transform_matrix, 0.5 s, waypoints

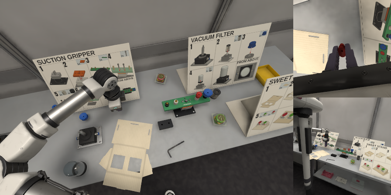R 660 38 69, 0 1 -100, 100 1 0, 15. Base. Camera 354 -57 655, 49 -7 -87, -21 -98 -4
matrix: -0.006 1.000 -0.002 0.660 1.000 0.006 0.005 0.038 0.005 -0.002 -1.000 0.069; gripper: 0.015
base: 0.000 0.000 0.000

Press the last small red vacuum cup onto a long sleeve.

matrix: -0.006 1.000 -0.004 0.627 1.000 0.006 0.007 -0.147 0.007 -0.004 -1.000 0.146; gripper: 0.000
